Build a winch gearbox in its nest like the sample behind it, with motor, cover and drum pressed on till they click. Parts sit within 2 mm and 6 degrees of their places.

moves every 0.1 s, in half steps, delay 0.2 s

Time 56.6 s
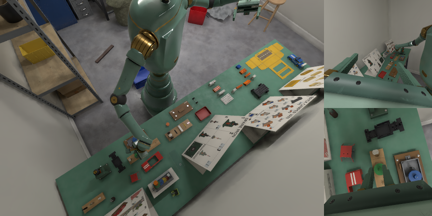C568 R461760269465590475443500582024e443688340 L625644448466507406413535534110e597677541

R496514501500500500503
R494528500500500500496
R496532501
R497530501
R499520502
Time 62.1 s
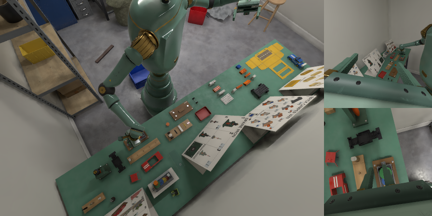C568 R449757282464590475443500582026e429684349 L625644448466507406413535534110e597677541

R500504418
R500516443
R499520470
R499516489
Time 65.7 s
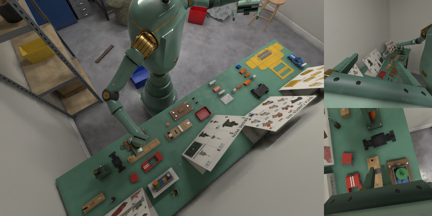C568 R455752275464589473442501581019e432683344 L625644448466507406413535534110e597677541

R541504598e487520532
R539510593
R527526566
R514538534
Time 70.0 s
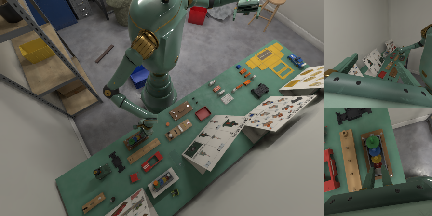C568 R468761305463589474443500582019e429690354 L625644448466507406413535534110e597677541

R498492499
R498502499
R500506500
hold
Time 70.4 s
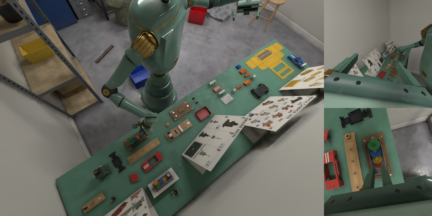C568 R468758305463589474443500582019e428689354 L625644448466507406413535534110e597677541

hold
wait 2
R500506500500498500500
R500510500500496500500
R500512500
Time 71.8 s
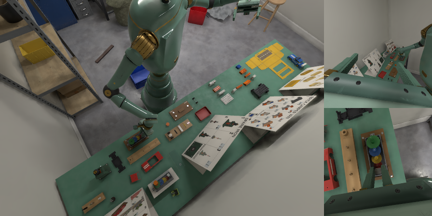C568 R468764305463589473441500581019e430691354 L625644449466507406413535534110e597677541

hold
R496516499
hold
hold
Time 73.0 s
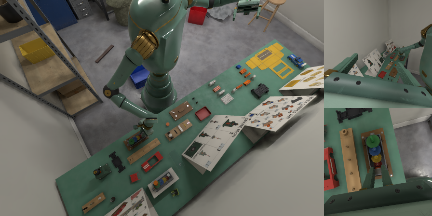C568 R468763305463589474442500581019e430691354 L625644448466507406413535534110e597677541

hold
hold
hold
hold
R499488502e496500505
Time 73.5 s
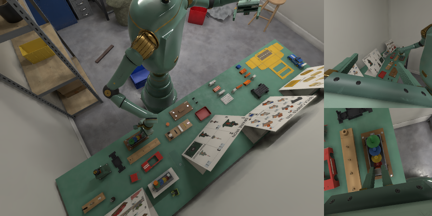C568 R468763305463589474442500581019e430690354 L625644448466507406413535534110e597677541

R499476502e494496504
R497472501
R497478497
hold
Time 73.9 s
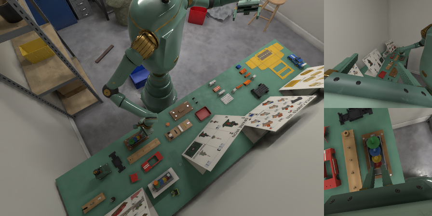C568 R468760305464589474442500581019e429690355 L625644448466507406413535534110e597677541

R498502499
hold
R500502500
hold
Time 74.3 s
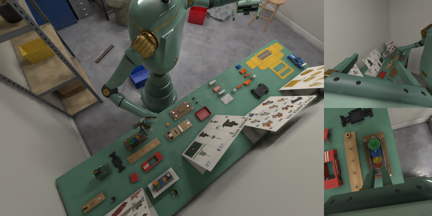C568 R468759305463589474442500581019e428689355 L625644448466507406413535534110e597677541

R500500500
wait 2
R498506499
R497510497
R497512497
R498510499
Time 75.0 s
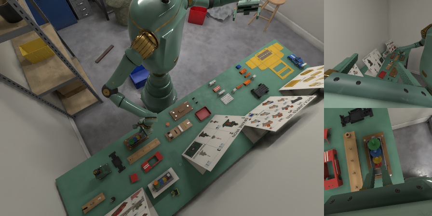C568 R468760304463589474442500581019e429689355 L625644448466507406413535534110e597677541

R500512500
R500516500
R500516500
R500512500
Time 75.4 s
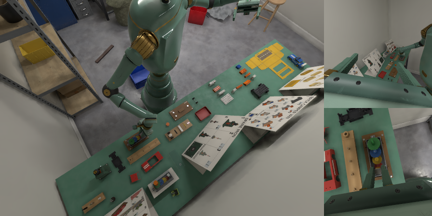C568 R467762304463589474442500581019e430690355 L625644448466507406413535534110e597677541

R500512500
R499514502501500498500
R499520502
R499524502
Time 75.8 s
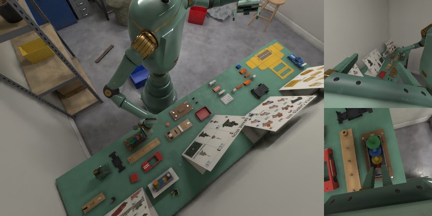C568 R467764304463589473442500581019e430691355 L625644449466507406413535534110e597677541

hold
hold
hold
R498510499
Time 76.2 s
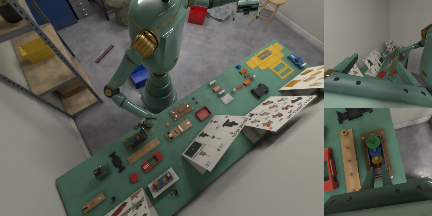C568 R468764304463589473441500581019e431691355 L625644449466507406413535534110e597677541

R497498501
R497494501
hold
R500494500
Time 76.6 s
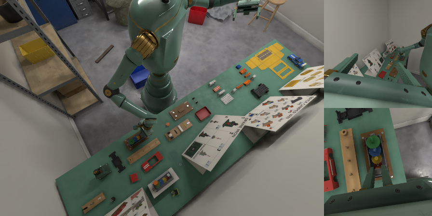C568 R468764304464589474442500581019e430691355 L625644448466507406413534534110e597677541

hold
hold
R500500500
hold
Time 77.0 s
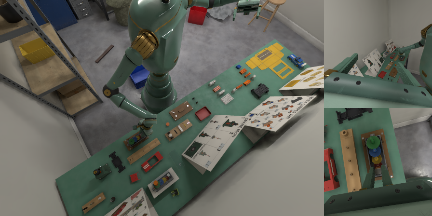C568 R468763304464590474442500581019e430690355 L625644448466507406413535534110e597677541

hold
hold
R500488500
R499476502
R499472502
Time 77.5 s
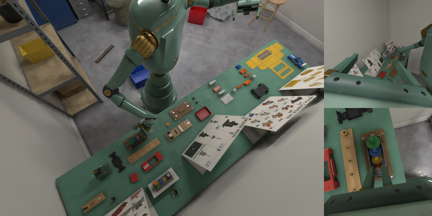C568 R468763304464589474442500581019e430690355 L625644448466507406413535534110e597677541

R498478499
hold
R498502499
hold
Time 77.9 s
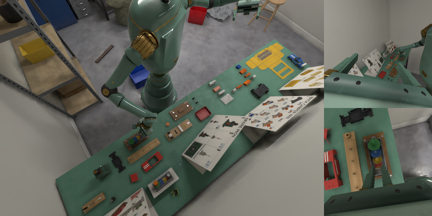C568 R468758304464590474442500581019e428688354 L625644448466507406413535534110e597677541

R500502500
hold
hold
hold
R501506503500496500500
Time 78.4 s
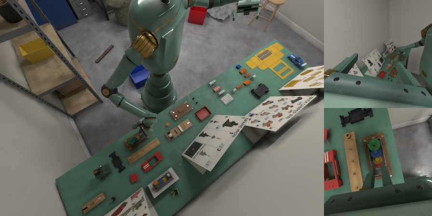C568 R467759304464590474442500581019e428688354 L625644448466507406413535534110e597677541

R501510503500492500500
R501512503500492500500
R500512500
R500514500
R500518500
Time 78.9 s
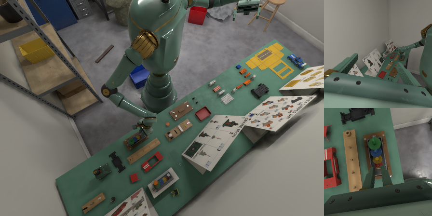C568 R468761304465589472438500578019e428689354 L625644448466507406413535534110e597677541

R500518500
R502514501
R499512502
R499518502
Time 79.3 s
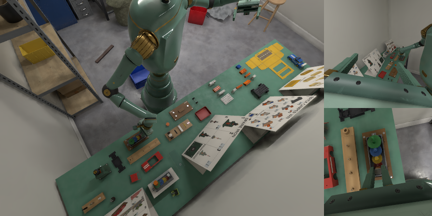C568 R468764304465589472438500578019e429690354 L625644448466507406413535534110e597677541

R499524502
R499530502
hold
hold
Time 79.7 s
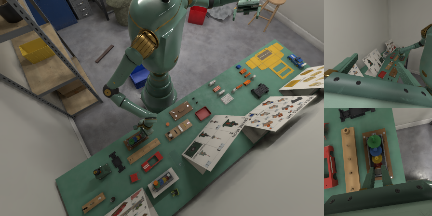C568 R468764304464588471438500578019e430690354 L625644449466507406413535534110e597677541

hold
R499514502e497506508
R499500502
R499496502
R500494500
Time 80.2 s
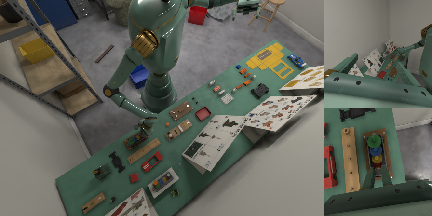C568 R468764304464589471438500578019e429691355 L625644449466507406413535534110e597678541

hold
hold
hold
hold
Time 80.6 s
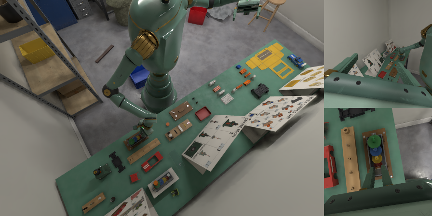C568 R468763304465589472438500578019e429690355 L625644448466507406413535534110e597677541

hold
hold
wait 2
R499494502501500496500
R499490502507500492500
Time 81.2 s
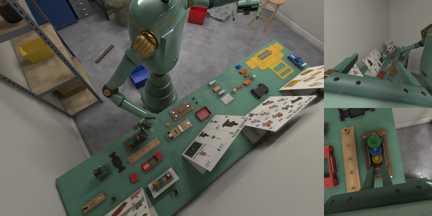C568 R468763304465589472438500578019e429690355 L625644448466507406413535534110e597677541

R499490502514500484500
R499494502516500476500
R502496501516500476500
R502498501513500481500
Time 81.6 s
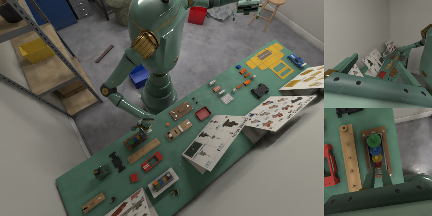C568 R468762305473594478438500578019e427688355 L625644448466507406413535534110e597677541

hold
R499502502
R500502500500500500500
hold
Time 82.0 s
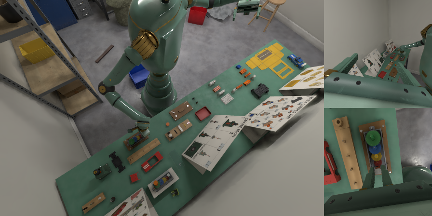C568 R468762305484598485438502579019e424686357 L625644448466507406413535534110e597677541

hold
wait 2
R500504500
R500510500
R500512500
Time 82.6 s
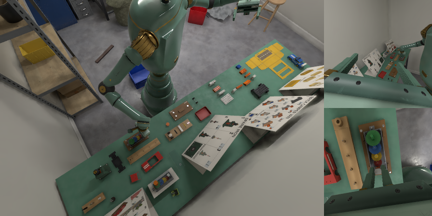C568 R468762305484598485438501579019e425686357 L625644448466507406413535534110e597677541

R500510500
R499508502
R499506502
hold
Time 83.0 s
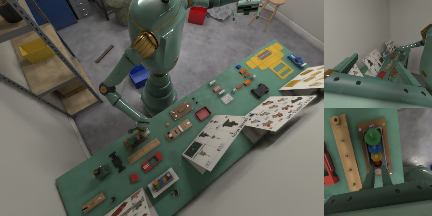C568 R468764305484598485438501579019e425687357 L625644448466507406413535534110e597677541

R500502500
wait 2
R500502500501502498514
R500502500501502498507
R498502499500500500500
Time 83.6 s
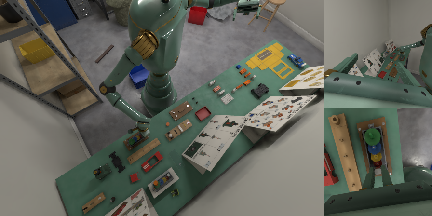C568 R469765305484598486439502579031e425688357 L625644448466507406413535534110e597677541

R500500500
R501498503503502497500
R501496503509506490500
R502496501512506489500
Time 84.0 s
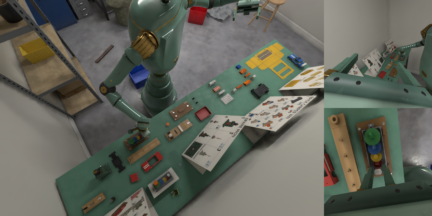C568 R469765305485598487439501579026e425688357 L625644448466507406413535534110e597677541

R502498501509504490500
R502498501506504494500
R499498502
hold
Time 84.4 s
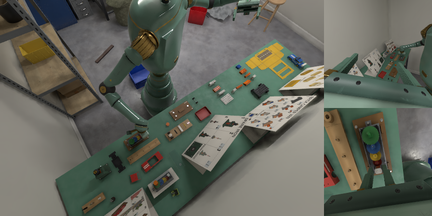C568 R469765305491599493442500581026e425687357 L625644448466507406413535534110e597677541

hold
hold
R499498502
R499496502
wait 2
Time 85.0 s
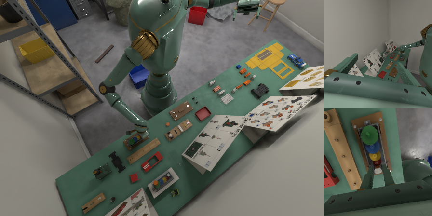C568 R469764305491599494443500582026e425687357 L625644448466507406413535534110e597677541

R500500500500500500483
hold
hold
hold
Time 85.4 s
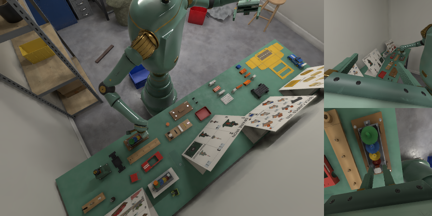C568 R469764305491599494443500582019e425687357 L625644448466507406413535534110e597677541

hold
R500502500
R500506500
R500508500
R500510500
R498512499
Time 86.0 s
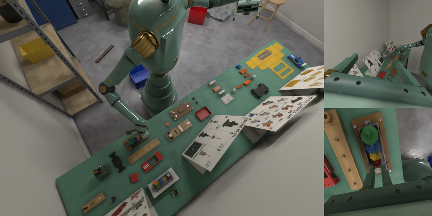C568 R469764305491599494443500582018e425687357 L625644448466507406413535534110e597677541

R497514501
R497516501
hold
R497516501501500498500
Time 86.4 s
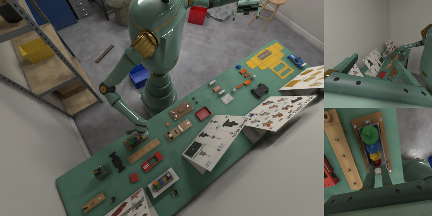C568 R469765305491599494442500582018e425687357 L625644449466507406413535534110e597677541

hold
hold
R499504502
R499496502
R499494502
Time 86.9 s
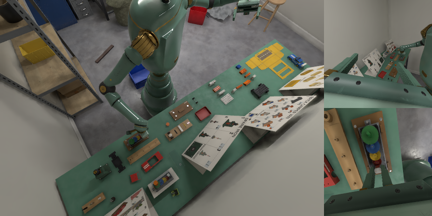C568 R469765305492599494442500582018e425687357 L625644449466507406413535534110e597678541

R499492502
hold
hold
hold
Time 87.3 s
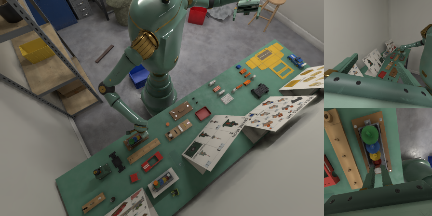C568 R469764305492599494442501582018e424686357 L625644448466507406413535534110e597677541

R499504502
R499508502
hold
R499502502500500500515
R499502502500500500510
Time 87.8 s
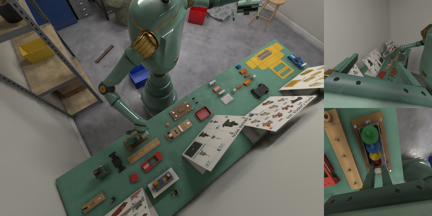C568 R469765305492599494442501582018e425687357 L625644448466507406413535534110e597677541

hold
hold
R500496500
R500486500e499498502
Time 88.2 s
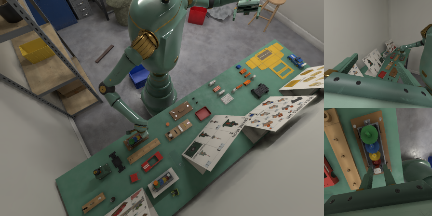C568 R469765306492599494442500582028e425687357 L625644448466507406413535534110e597677541

R501472498500498500503e496492499
R509456492499492502500
R520448485497486501503
R535458476493476502500
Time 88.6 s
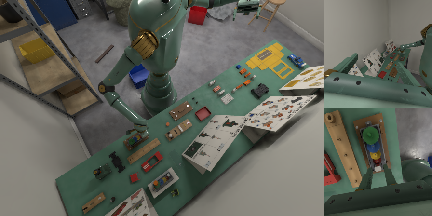C568 R470759305492599493440500580031e424685356 L625644448466507406413535534110e597677541

R548478470491468501504
R554490463491464501500
R552496463491464501505
R554498463491462501500e533506471
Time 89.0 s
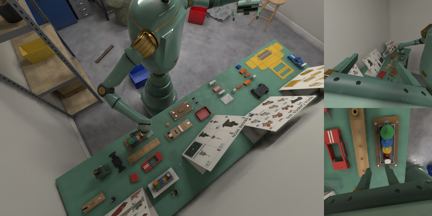C568 R479754299493599486425504566039e427682349 L625644448466507406413535534110e597677541

R554498465489462501504
R556496466489464501500
R554498463489464503504
R556498464489464501500
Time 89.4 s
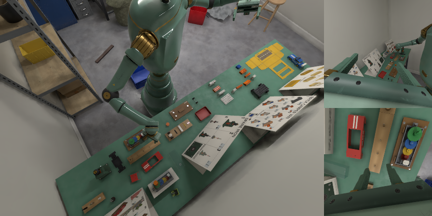C568 R490753291496597478410506542048e435683343 L625644448466507406413535534110e597677541

R556498466489464501505
R554496465489464501500e537516485
R556498466491462501504
R556500466491462501500
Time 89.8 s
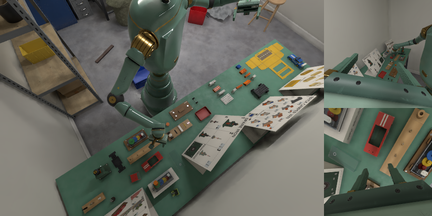C568 R502753283501596471402506517057e442684338 L625644448466507406413535534110e597677541

R558498464489464501504
R556498466489464501500
R555496468489464501505
R557498468489464501500
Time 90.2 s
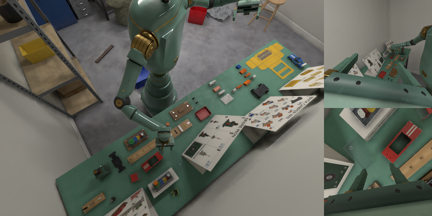C568 R513753276507594467400505492065e449686335 L625644448466507406413535534110e597677541

R557498466490464499503
R556500466492464499500
R552506469491464501500
R541522478492474499500
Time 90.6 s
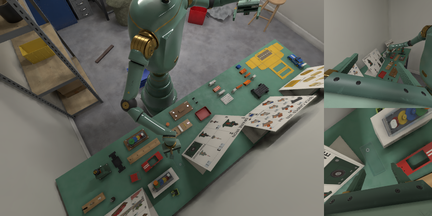C568 R524753268516592463406503466073e458689333 L625644448466507406413535534110e597677541

R527534488494484498500
R512528496498492499500
R502516501500498500505
R499506502
